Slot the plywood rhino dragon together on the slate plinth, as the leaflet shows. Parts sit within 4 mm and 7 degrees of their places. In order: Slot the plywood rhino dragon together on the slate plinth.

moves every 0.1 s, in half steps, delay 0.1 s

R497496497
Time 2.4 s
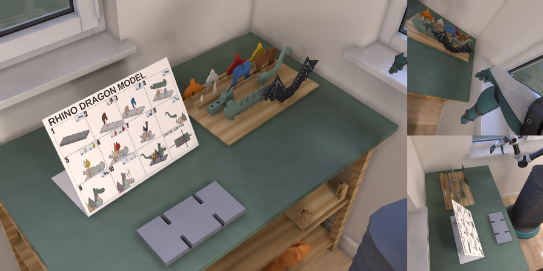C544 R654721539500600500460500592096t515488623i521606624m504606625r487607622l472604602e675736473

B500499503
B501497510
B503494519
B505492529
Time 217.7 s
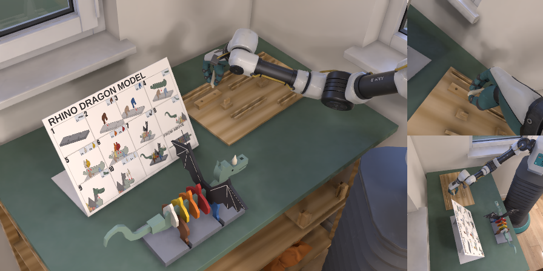C544 R517758581499600500433499575010t515534624i524558625m507561626r490541563l478539557e607727533

R477468400498506501500
R477472400497506500500
R479478408497506500500
R481480417498506501500
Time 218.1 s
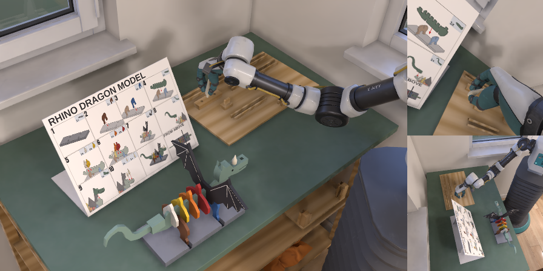C544 R511751558498600499437500578010t515534624i524558625m507561626r490541563l478539557e599733518

R485486432500504500500
R490486446500502500500
R494488464500502500500
R498490478
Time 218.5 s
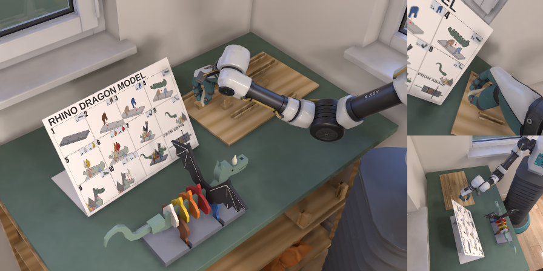C544 R508749547498600499439500580010t515534624i524558625m507561626r490541563l478539557e595735509

R500494490
hold
hold
hold
B496501502
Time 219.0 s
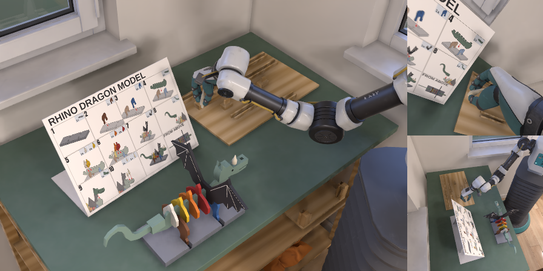C544 R508749546498600499440500580010t515534624i524558625m507561626r490541563l478539557e594735508

B486503506
B472507512
B459510517
B449512521
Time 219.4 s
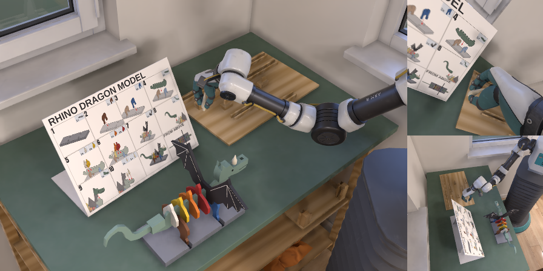C544 R511750542499600499438500579010t515534624i524558625m507561626r490541563l478539557e599735506

B444513523
B443513524
B448512522
B457510518
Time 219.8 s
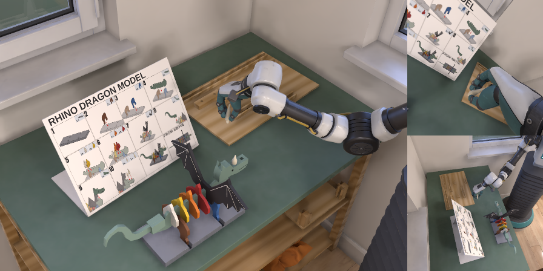C544 R529748526498600499433499574010t515534624i524558625m507561626r490541563l478539557e618735497

B469507513
B483504508
hold
hold
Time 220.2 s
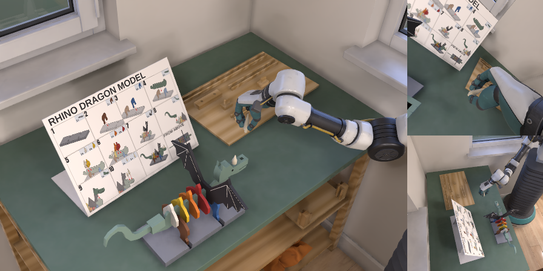C544 R540748518498600499430499571010t515534624i524558625m507561626r490541563l478539557e629735492

hold
hold
hold
hold
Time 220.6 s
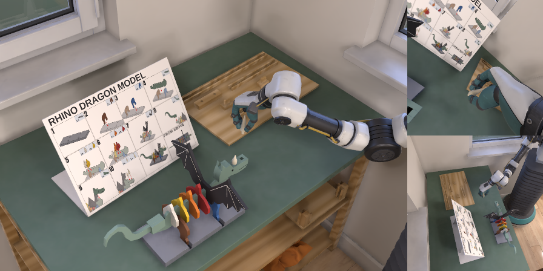C544 R538749518498600499430500571010t515534624i524558625m507561626r490541563l478539557e629735492

hold
hold
hold
hold
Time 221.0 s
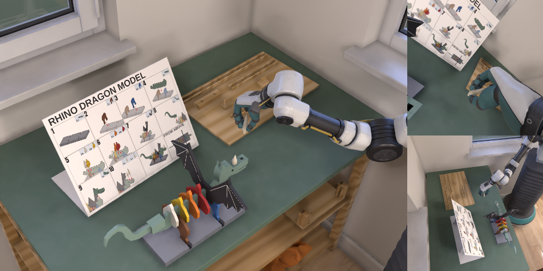C544 R539749518498600499430500571010t515534624i524558625m507561626r490541563l478539557e629735492

R502490490
R502484480
R498474463501502502500
R494468445501504502500
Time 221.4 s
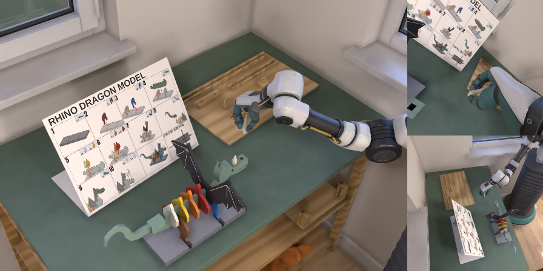C544 R539748516498600499430500571010t515534624i524558625m507561626r490541563l478539557e629735490

R493462425501506502500
R491458414501506502500
R491462411501506502500
R491468420501506502500
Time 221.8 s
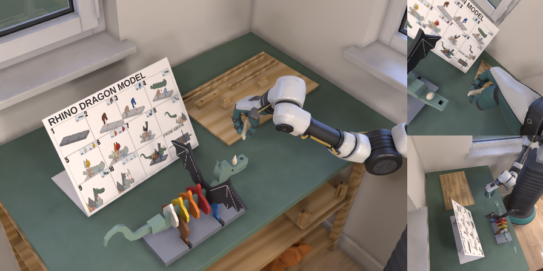C544 R537740500497600500433498574010t515534624i524558625m507561626r490541563l478539557e623733473

R494482433
R496494449501504502500
R497504468
R500508484
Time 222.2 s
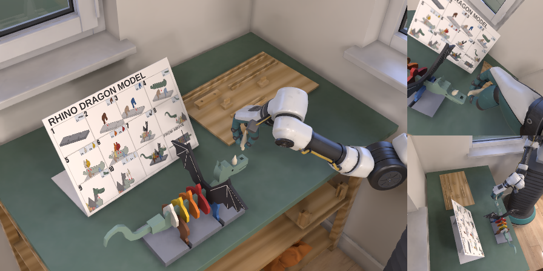C544 R535737488496600501435497576010t515534624i524558625m507561626r490541563l478539557e622731464

hold
R503500497
R503496497498500501500
hold
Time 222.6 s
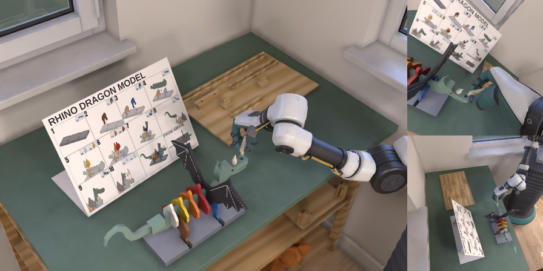C544 R535739487496600501436497576010t515534624i524558625m507561626r490541563l478539557e622731462

R502496499
hold
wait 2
R500500497503500500500
R500506497504500499500
